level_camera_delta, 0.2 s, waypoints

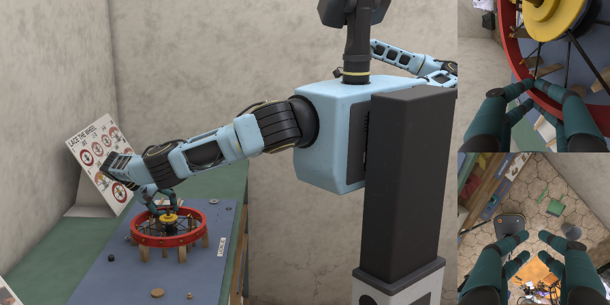R 403 350 1558, 0 100 0, 80 0 59, 13, tips 19 -14 131, 19 15 131, -19 15 131, -19 -14 131. L -186 598 1360, 68 70 23, -67 72 -19, 0, tips 18 8 130, 19 -7 130, -19 -5 129, -19 5 129. Base. Camera 683, -1 30 95, 100 2 0

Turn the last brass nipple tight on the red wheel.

R499500500t500501500i500500500m500499500 L501501500502504515501t500488494i500520488m500520489r500481489
